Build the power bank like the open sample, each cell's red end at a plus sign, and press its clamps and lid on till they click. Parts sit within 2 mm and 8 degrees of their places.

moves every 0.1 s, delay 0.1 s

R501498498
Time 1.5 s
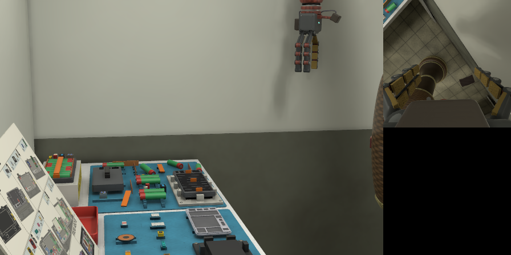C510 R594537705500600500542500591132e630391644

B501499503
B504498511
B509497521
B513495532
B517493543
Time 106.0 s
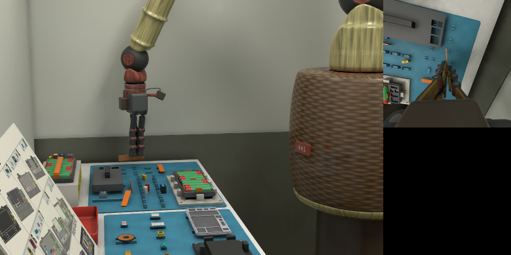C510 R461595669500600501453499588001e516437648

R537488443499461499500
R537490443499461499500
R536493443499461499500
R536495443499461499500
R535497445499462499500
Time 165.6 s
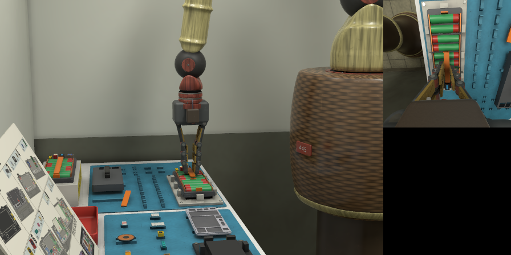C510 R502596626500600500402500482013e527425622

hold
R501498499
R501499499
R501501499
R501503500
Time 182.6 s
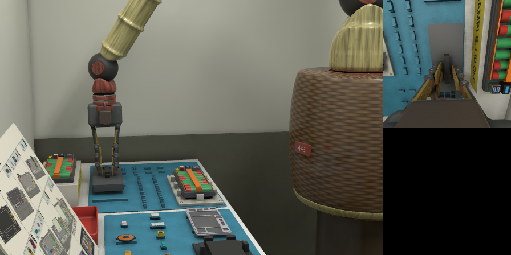C510 R444599634502600496402501482026e510449626

R502499500
R501498500500500500482
hold
hold
hold
hold
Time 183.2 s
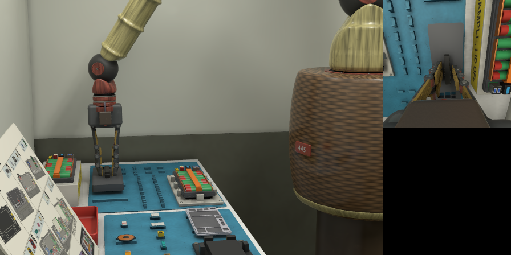C510 R444600634502600496402501482025e510450626

hold
hold
hold
R501498499500500501495
hold
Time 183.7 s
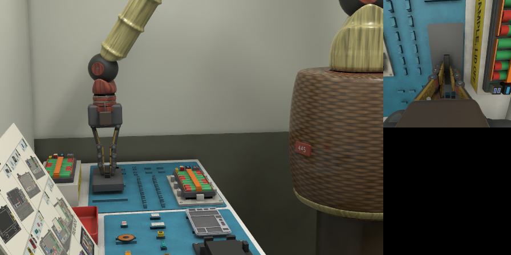C510 R444600634502600496402501482013e510449626

hold
hold
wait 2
R501492500
R503486500
R510483498
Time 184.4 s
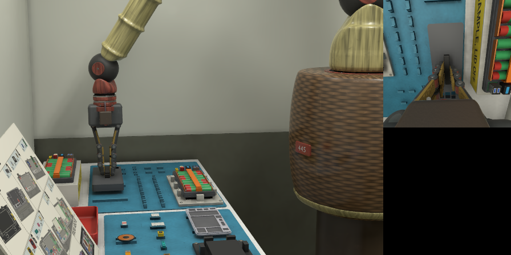C510 R444599634501600496402501482012e510449626

R520484494
R536484489501500499500
R551483485
R562484482501500500500
R564485480501500500500
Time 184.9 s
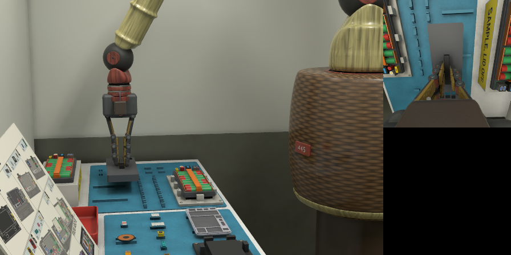C510 R457591630501600497402501482012e516435624

R565488480501500499500
R564491481501500499500
R562494482
R557496483501500499500
R544499487
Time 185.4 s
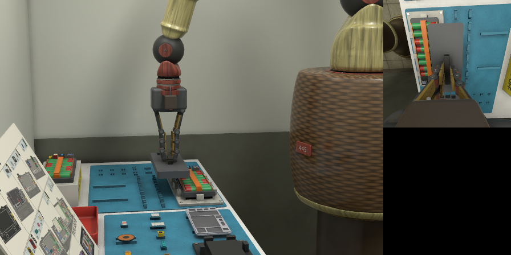C510 R491586621500600499402500482012e529420618

R528502492
R513505496
R504505499
R501504500
R501502500
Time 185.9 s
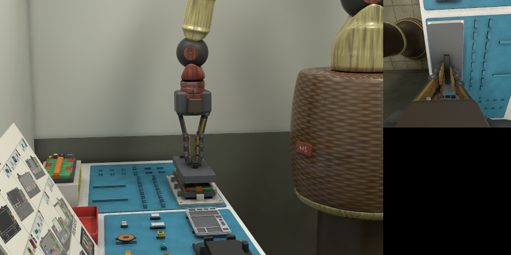C510 R504588617501600500402501482012e532418616

hold
R502498500500500501500
hold
hold
hold
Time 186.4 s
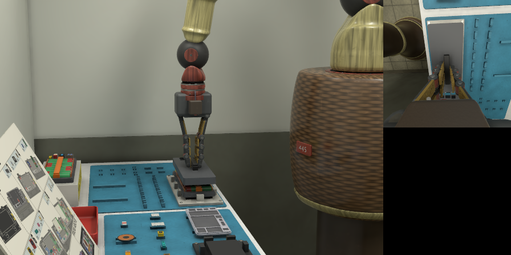C510 R504589617500600500402500482012e531419616

hold
R500499499
hold
hold
hold
R501505500
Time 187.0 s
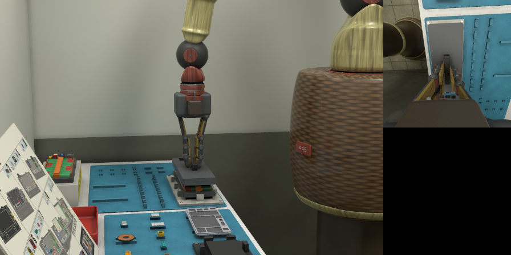C510 R504589617500600500402500482012e531419616

R501511500
R502511500
R501506500
R502503500
R501501500
